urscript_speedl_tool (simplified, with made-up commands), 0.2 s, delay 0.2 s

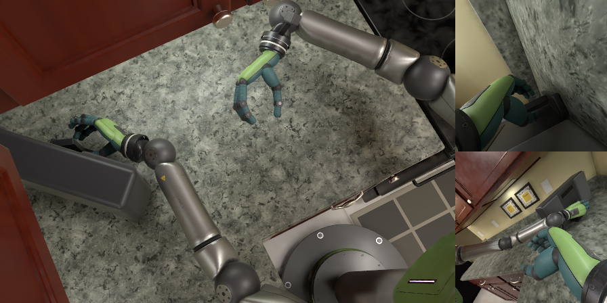R 74 997 339, 25 27 -93, -96 -7 -28, 40, tips 15 19 124, 21 74 125, 4 74 126, -13 75 122, -28 77 109. L -353 1155 310, -88 36 -30, 30 -6 -95, 36, tips 9 -24 124, 21 -75 125, 4 -76 125, -13 -98 122, -28 -100 105. Camera 2127, 0 97 25, 100 0 0

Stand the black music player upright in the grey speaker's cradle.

right: speedl(in_tool([0.000, 0.000, 0.000, 0.00, 0.00, 0.00]), a=5)
right: rq_move(147)
right: set_thumb([0.000, 0.000, 0.000])
right: set_index([0.000, 0.000, 0.000])
right: set_middle([0.000, 0.000, 0.000])
right: set_ring([0.000, 0.000, 0.000])
right: set_little([0.000, 0.000, 0.000])
left: speedl(in_tool([0.010, 0.025, -0.164, 0.00, 0.00, 0.00]), a=5)
left: rq_move(162)
left: set_thumb([0.000, 0.000, 0.000])
left: set_index([0.000, 0.000, 0.000])
left: set_middle([0.000, 0.000, 0.000])
left: set_ring([0.000, 0.000, 0.000])
left: set_little([0.000, 0.000, 0.000])
